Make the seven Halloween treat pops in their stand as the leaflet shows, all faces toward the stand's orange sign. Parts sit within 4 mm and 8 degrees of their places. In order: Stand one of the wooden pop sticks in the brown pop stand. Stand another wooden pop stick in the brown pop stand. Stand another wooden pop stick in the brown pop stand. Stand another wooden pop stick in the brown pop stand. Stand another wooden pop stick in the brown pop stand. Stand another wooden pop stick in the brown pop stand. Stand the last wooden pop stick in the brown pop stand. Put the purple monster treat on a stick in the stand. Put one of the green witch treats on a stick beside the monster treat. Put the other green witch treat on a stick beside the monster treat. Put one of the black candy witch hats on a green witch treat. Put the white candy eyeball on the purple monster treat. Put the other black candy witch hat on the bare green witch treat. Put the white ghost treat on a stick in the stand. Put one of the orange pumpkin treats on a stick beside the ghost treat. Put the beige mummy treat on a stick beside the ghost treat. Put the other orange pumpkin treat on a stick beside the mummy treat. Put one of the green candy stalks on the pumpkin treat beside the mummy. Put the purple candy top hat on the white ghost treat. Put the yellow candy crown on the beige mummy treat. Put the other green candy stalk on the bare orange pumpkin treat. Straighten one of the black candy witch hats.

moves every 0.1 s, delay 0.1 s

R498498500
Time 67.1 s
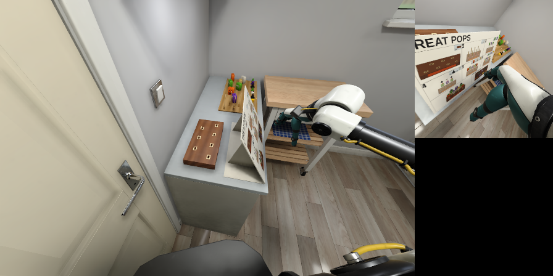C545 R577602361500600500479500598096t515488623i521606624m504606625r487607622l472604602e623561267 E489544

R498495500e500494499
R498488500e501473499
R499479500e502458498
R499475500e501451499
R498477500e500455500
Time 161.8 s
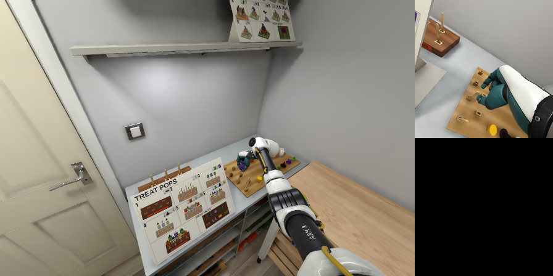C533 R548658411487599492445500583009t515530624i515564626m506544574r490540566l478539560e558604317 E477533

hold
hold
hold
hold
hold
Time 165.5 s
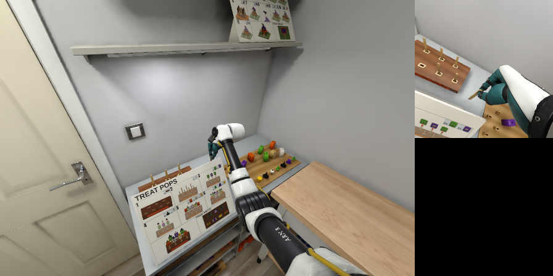C533 R504632407487599493448500585000t515539625i517552626m506545562r490543555l478541551e535608317 E477533

hold
hold
hold
hold
Rt503511496 B499504501
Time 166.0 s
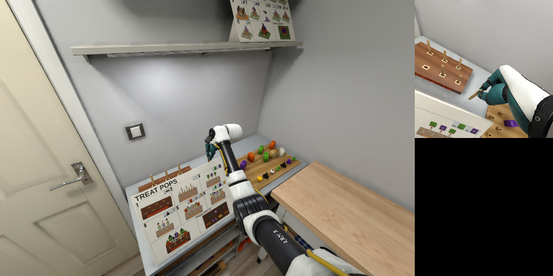C533 R502631405487599492448500585000t515539625i517552626m506545562r490543555l478541551e533609315 E477533

B496513506
R497497497 B491526511
B488537515
B486542517
B487540517
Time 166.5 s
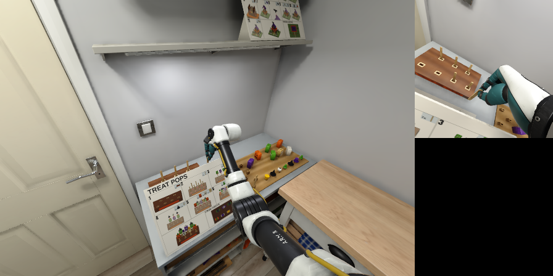C533 R500631404487599492447500585000t515539625i517552626m506545562r490543555l478541551e533610314 E477533

B489532514
B493520508
hold
hold
hold
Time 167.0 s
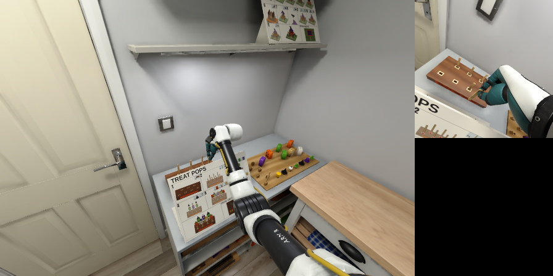C533 R503631406487599492448500585000t516539625i517552626m506545562r490543555l478541551e535609317 E477533

hold
hold
hold
hold
hold
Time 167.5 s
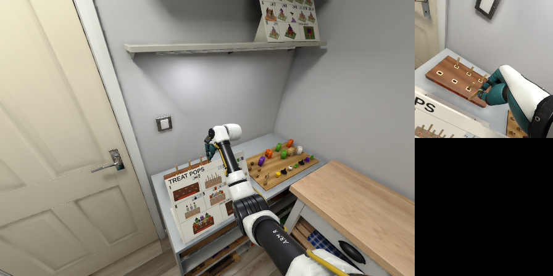C533 R502631405487599492447500585000t516539625i517552626m506545562r490543555l478541551e533610315 E477533

hold
hold
hold
R486501497
R472505495
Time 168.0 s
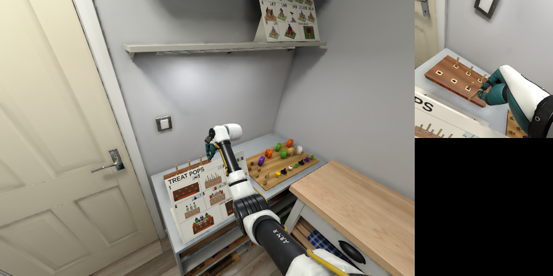C533 R502631405487599492448500585000t516539625i517552626m506545562r490543555l478541551e533609315 E477533

R457509494500501500500
R448512493
R440515493
R437515492501501499500
R439514492501502499500
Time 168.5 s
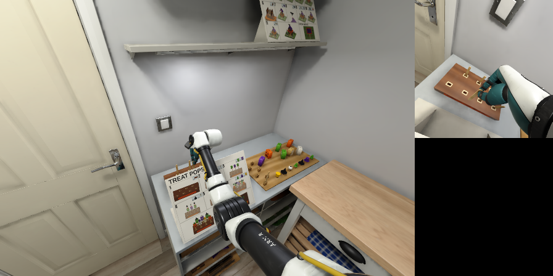C533 R479638403487599492448500586000t516539625i517552626m506545562r490543555l478541551e518609312 E477533

R445513492
R456510494
R467507495
R482502497
hold
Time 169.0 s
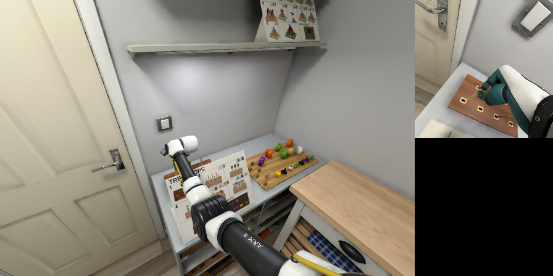C533 R457644400488599492450500586000t516539625i517552626m506545562r490543555l478541551e503603309 E477533

hold
R500498499500501501500
hold
hold
hold
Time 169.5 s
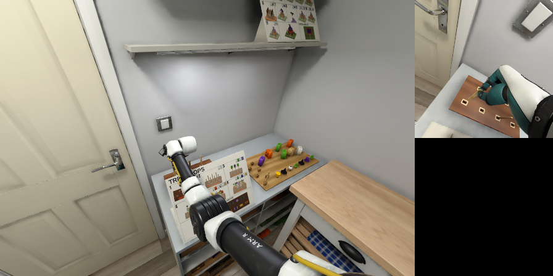C533 R456644400487599492450500587000t516539625i517552626m506545562r490543555l478541551e502603309 E477533

R498506495500503500500
R497513492500505500500
R497517491500505500500
R499514494
R499508497
hold
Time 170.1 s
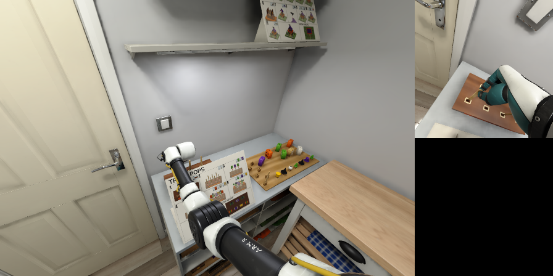C533 R455650398486599493455500590000t516539624i517552626m506545562r490543555l478541551e502606306 E477533

hold
hold
hold
R500501498
R500503498
R500505499
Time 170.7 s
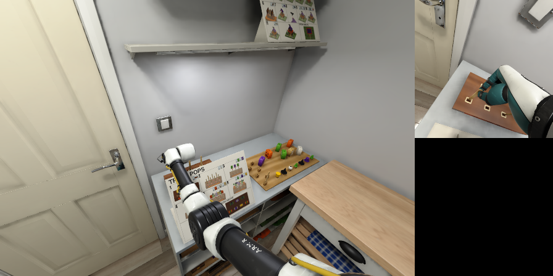C533 R455651398486599493455500589000t516539624i517552626m506545562r490543555l478541551e502606306 E477533

R500504499
R500505498
R500505497
R500505497
R500504498
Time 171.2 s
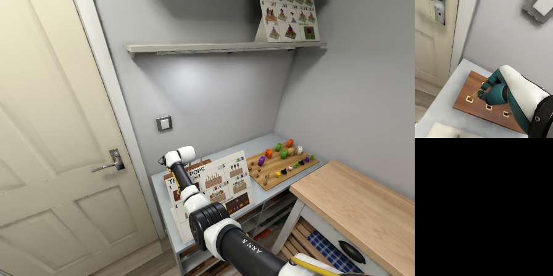C533 R455655398486599493455500589000t516539625i517552626m506545562r490543555l478541551e502607305 E477533

R500504498
R500504498
R500505497
R500505497
R500505497
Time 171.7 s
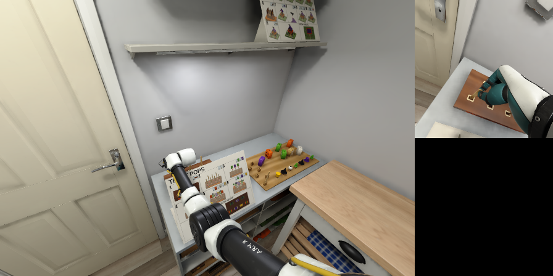C533 R455658397486599493455500589000t516539625i517552626m506545562r490543555l478541551e502607305 E477533

R500504498
hold
hold
hold
R499499498
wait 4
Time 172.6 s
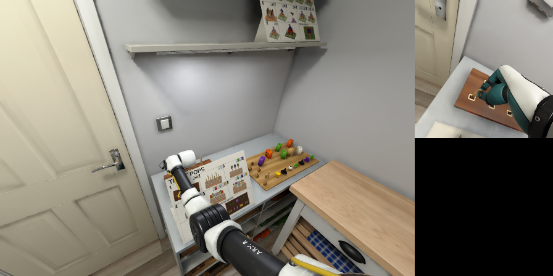C533 R455659397486599493455500590000t516539625i517552626m506545562r490543555l478541551e503608305 E477533

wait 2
Rt502505499i500496499
Rt500499500i500501500
Rt500498500i500502500
Rt500496499i500504500
Rt500491499i498514500m500499503r500499502l500499501
Rt500491499i497519500m500499507r500496504l501497503
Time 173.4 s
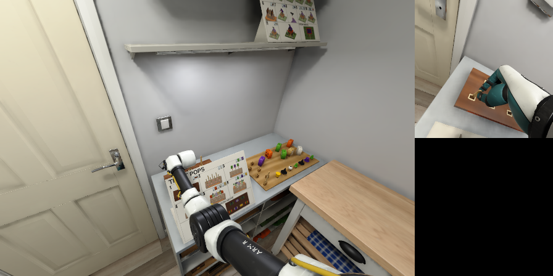C533 R455660397486599493455500589000t516535624i517552626m506545562r490543556l478541551e503608305 E477533

Rt500495500i498512499m500499508r500499505l501498505
Rt499500500i500502499r500499503
R500492499i500496500m500500505r500501505l500500502
R500480499t500502500m500500502l500500502
R500464499m500500502
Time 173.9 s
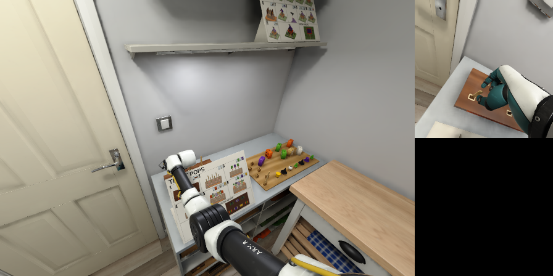C533 R456658397486599493455500589010t515529624i515565626m506543572r490541563l478539556e503608305 E477533

R500451498m500500501r500500502l500500502
R506444501500501499500
R517443507m500500501r500499501l501500502
R533453516501500499500r500499501
R548471523501499498500
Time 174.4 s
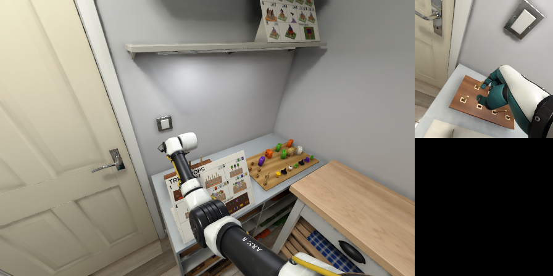C533 R460635399487599494456500590008t515530624i515563626m506543574r490541565l479539559e502605307 E477533

R556487526
R559495527500499498500
R559497527501499498500
R560498526501499498500
R561498523502499498500
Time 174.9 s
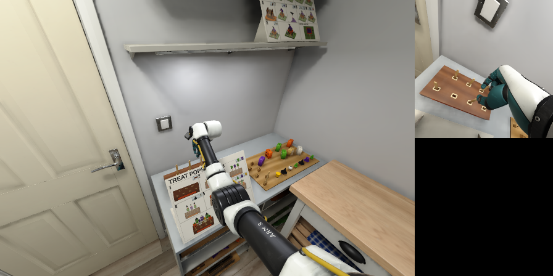C533 R487630413490599495455500589008t515530624i515563626m506543574r490540566l479539560e517601317 E477533

R562498519
R564498514501500498500
R565497510501500498500
R565498504501499498500
R565498499502499498500
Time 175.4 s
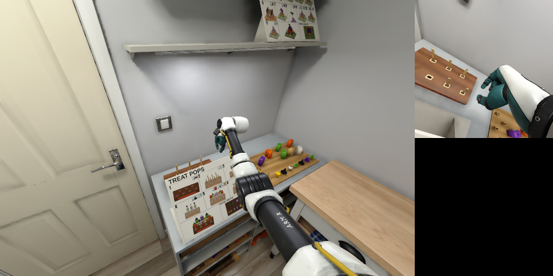C533 R519630422493600496454500589008t515530624i515563626m506543574r490540566l479539560e534595324 E477533

R566499493502499498500
R566498488501499498500
R565498484501499498500
R564498481501500498500
R563498479501500498500
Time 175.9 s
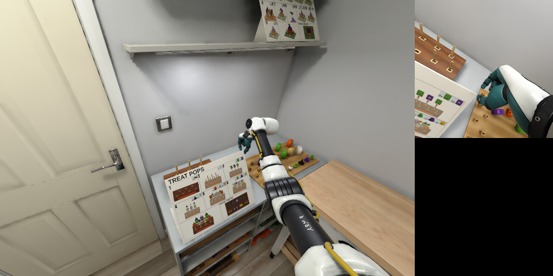C533 R551630418496600499452499588008t515530624i515563626m506543574r490540566l479539560e556597322 E477533

R563497478501499498500
R561502479501499498500
R558511480
R546524484500500499500
R527537489500500499500
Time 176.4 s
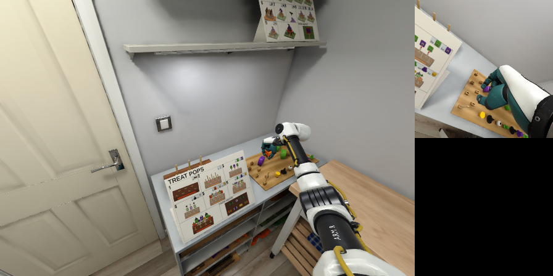C533 R581633410499600500452500588008t515530624i515563626m506543574r490540566l479539560e578596313 E477533

R510541494
R501535497
R499523498
R499510498
R500501498
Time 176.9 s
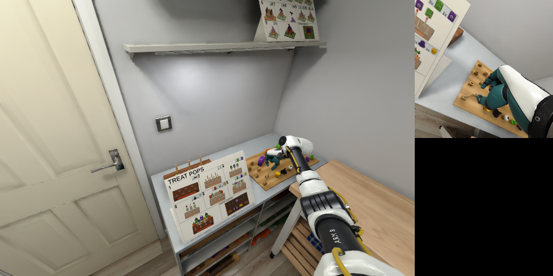C533 R586650408500600500452500587008t515530624i515563626m506543574r490540566l479539560e579599310 E477533

hold
hold
hold
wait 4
R499496498
hold
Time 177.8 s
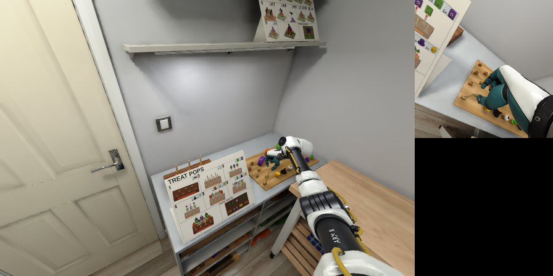C533 R586650408500600500452500588008t515530624i515563626m506543574r490540566l479539560e579599311 E477533

hold
hold
R501510497
R502521496500499500500
R501526496
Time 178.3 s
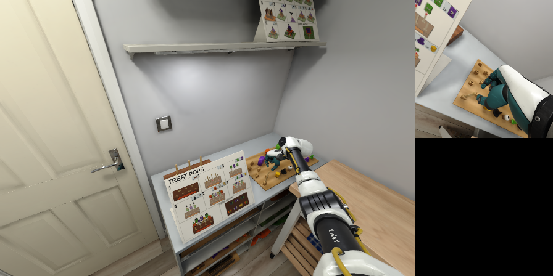C533 R587654408500600500451500587008t515530624i515563626m506543574r490540566l479539560e578599312 E477533

R500521498
R499512498
hold
hold
hold
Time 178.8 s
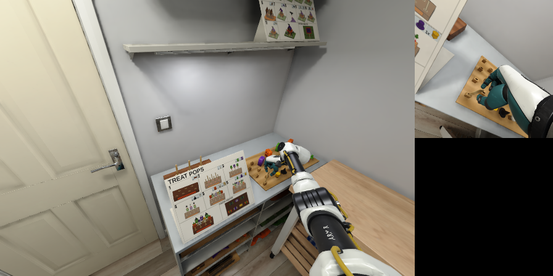C533 R587661408500600500451500587008t515530624i515563626m506543574r490540566l479539560e575599313 E477533

hold
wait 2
Rt500504500i501494500
hold
Rt500504500i501493499
Rt500504500i501493499
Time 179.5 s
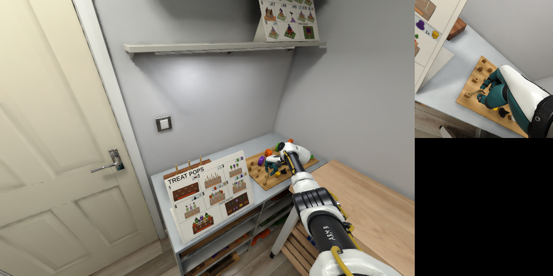C533 R587660408500600500451500587002t515533624i516558626m506543574r490540566l479539560e575599313 E477533

Ri500495500
Rt500504500i500496500
Rt500504500i500497500
Rt500502500i500499500
Rt500503499i501495498
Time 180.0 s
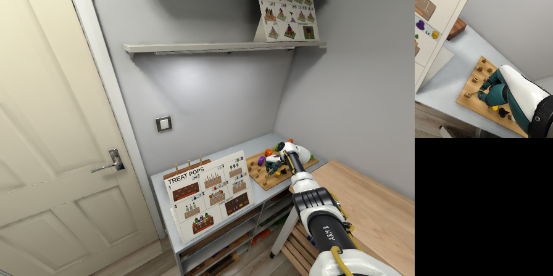C533 R587660408500600500451500587000t515538625i516553626m506543574r490540566l479539560e575599313 E477533

Rt501507497i502490496m500500497r500500497l500500498
Rt501508497
Ri501493497m500500497r500500497l501500497
Ri501494498m500500497r500500497l501501497
Ri501495498m500500497r500500497
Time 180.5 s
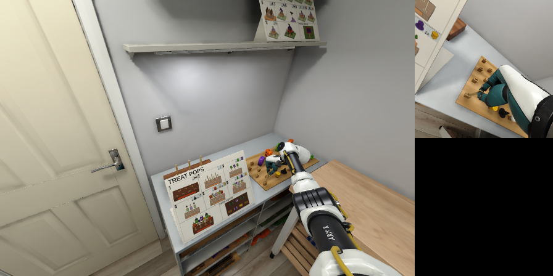C533 R587660408500600500451500587000t515537624i517550625m506543571r490540563l479539557e575599313 E477533

Rm500500497r500500497l500500498
R499495497t501509497m500500497r500500497l500500498
R499484497
R500470497m500500497r500501497l500501498
R500452497
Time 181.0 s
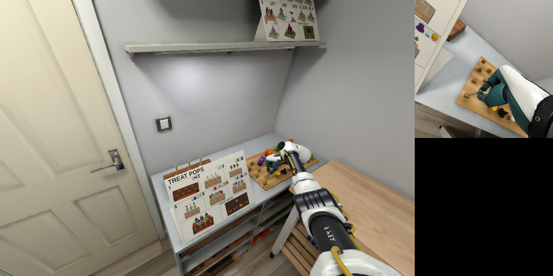C533 R587657408500600500451500587000t516537624i517550625m506543566r490540559l479540553e576599312 E477533

R499442497
R496434498t501509497m500501498r499501499l500501499
R491433501
R475442508
R458456515i500496498r500502499
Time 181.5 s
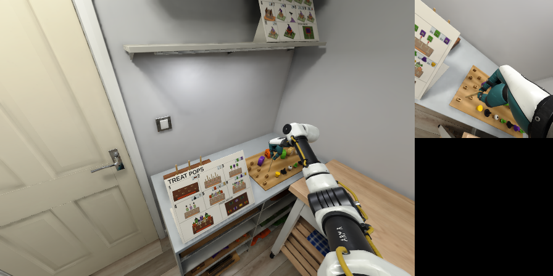C533 R584627409500600500451500587000t515536624i517549625m506544563r490542556l478541551e582594312 E477533

R443475522
R437489524
R434497525
R434498524
R433497520
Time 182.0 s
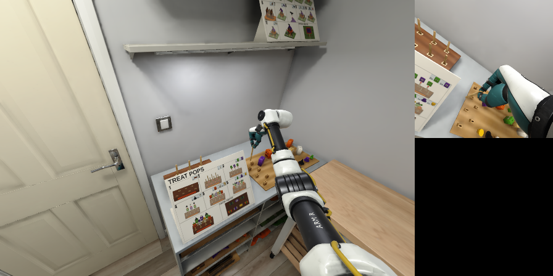C533 R557621420500600500451500587000t515536624i517549625m506544563r490543556l478541551e563592322 E477533

R433497515
R432498508
R431498503
R430498496
R431498490
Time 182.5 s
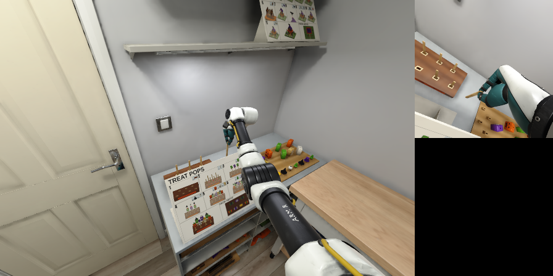C533 R524621425500600500451500587000t515536624i517549625m506544563r490543556l478541551e538588327 E477533

R432498483
R433498479
R434498476t503510497i501497499m500501500
R435501475500499500500
R439511476
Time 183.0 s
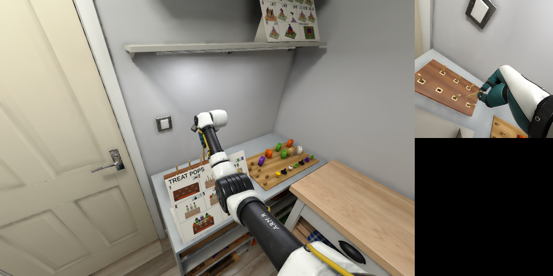C533 R491621416500600500451500587000t516536624i517549625m506545563r490543556l478541551e519594322 E477533

R447523479
R466539486
R485546493
R497544497
R499533498
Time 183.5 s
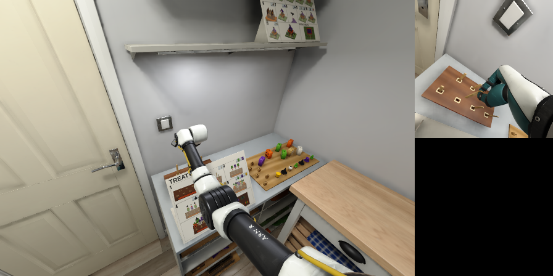C533 R474639410500600500450501587000t516537624i518550625m506545563r490543556l478541551e509600314 E477533

R500517499
hold
hold
hold
hold
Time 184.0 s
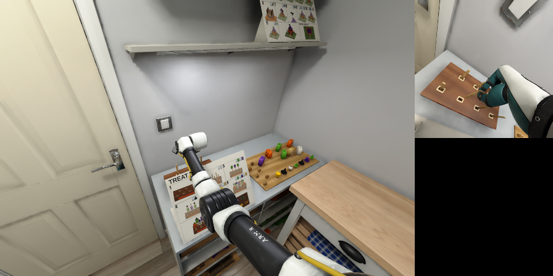C533 R473644410500600500450500587000t516537624i518550625m506545563r490543556l478541551e509601313 E477533

hold
hold
R499498498
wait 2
R498504495501505500500
R497511491501509500500
R497517491500508500500
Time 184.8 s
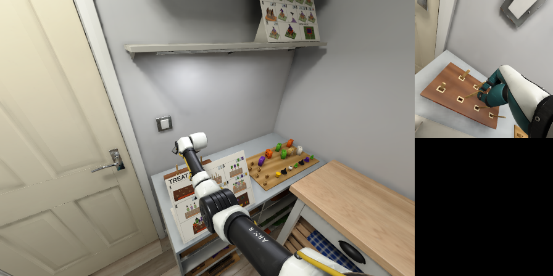C533 R473645409500600500453500589000t516537624i518550625m506545563r490543556l478541551e508604311 E477533

R498516494500505500500
R499510497
hold
R500498499
hold
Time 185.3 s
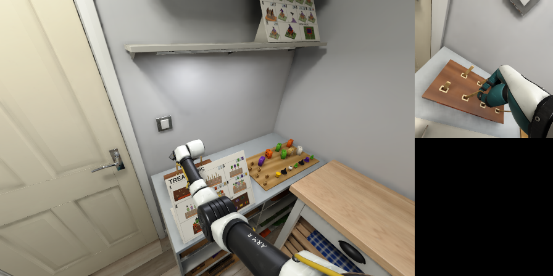C533 R473651407500600500459500591000t516537624i517550625m506545563r490543556l478541551e507605310 E477533

hold
hold
hold
R500499499
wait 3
R499499499
R499501499
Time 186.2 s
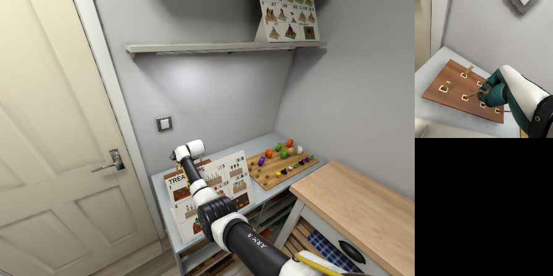C533 R473651407500600500459500591000t516537624i517550625m506545563r490543556l478541551e508606310 E477533

R499503499
R499504499
R500504499
R500504498
R500505497
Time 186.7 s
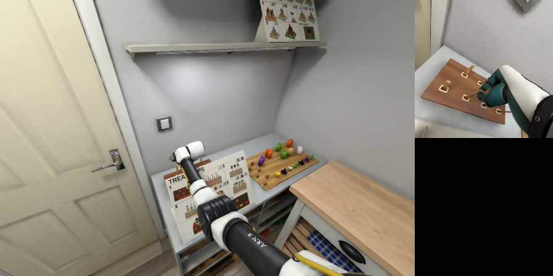C533 R473653408500600500459500591000t516537624i517550625m506545563r490543556l478541551e507605310 E477533

R499505497
R499504498
R499504498
R500504498
R500505498
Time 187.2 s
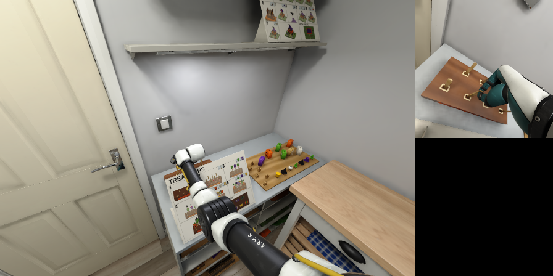C533 R473657407500600500459500591000t516537624i517550625m506545563r490543556l478541551e508606310 E477533

R500505498
R500504498
R500502498
R500501498
hold
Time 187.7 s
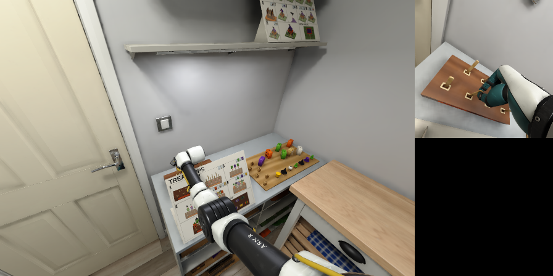C533 R473659407500600500459500591000t516537624i517550625m506545563r490543556l478541551e508606310 E477533

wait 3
Rt501505499i500498499
Rt500499500i500501500
Rt500498500i500502501
Rt500496499i499505501
Rt500491500i498516501m500499503r500499502l500499502
Rt500490500i498519500m500499506r500496503l500499504
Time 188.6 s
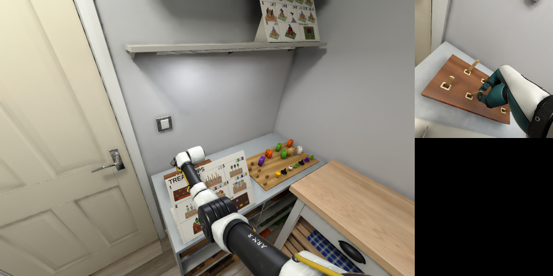C533 R473660407500600500459500591000t516534624i517551625m506545563r490543556l478541551e508606310 E477533

Rt499496500i498511499m500500506r500499505l500499503
Rt499503500i499502499m500500502r500499503l501499505
R499494498i500497500m500499504r500501505l501499504
R499489498t500503500l501499504
R499485498m500499504l500500502
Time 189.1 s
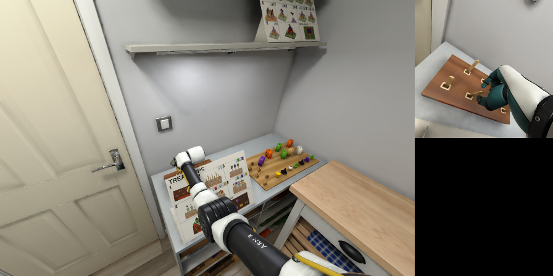C533 R473659407500600500459500591010t515529624i515565626m506544569r490541562l479539557e508606309 E477533

R500484498m500500502r500500502
R500488498m500500502
R500493499r500499501
Rr500499501
hold
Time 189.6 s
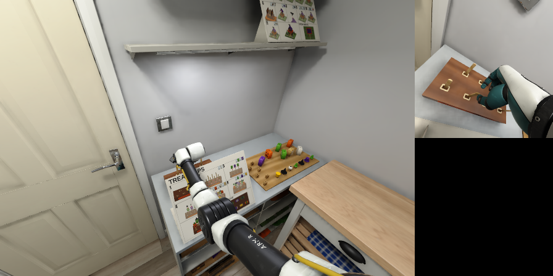C533 R473654407500600500459500591008t515530624i516564626m507543574r490541565l478539559e508606309 E477533

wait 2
Rt500495501i500506501m499500504
Rt500483503i499520502m499505523
Rt500470502i502530501m498528544
Rt500466498i505533497m498552543
Rt500474496i508522496m500554525
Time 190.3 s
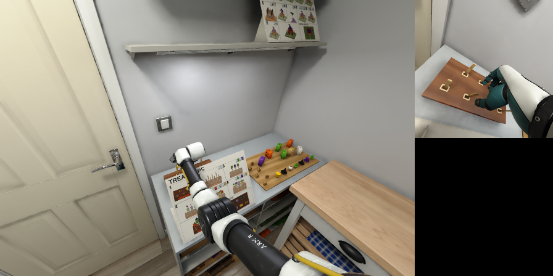C533 R473654407500600500459500591038t515513627i515584628m505549601r490540566l478539559e508606309 E477533

Rm503532506
Rm502516500
Ri501501500
hold
R499494498t500516501i501484501m500488500
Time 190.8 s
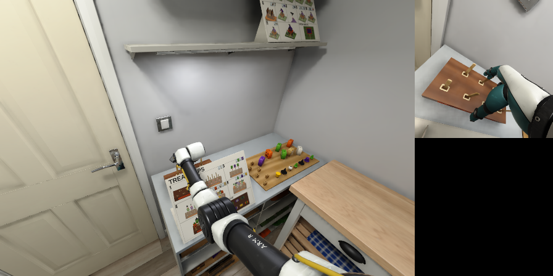C533 R473654407500600500459500591096t515488623i523606624m506605625r490540566l478539559e508606309 E477533

R499488498i500484501m500488500
R499483499t500514501i500488500m500489500
R500482499t500505500i500496500m500490500
R500485499t500504500i500496500m500495500
Rt500503500m500495500
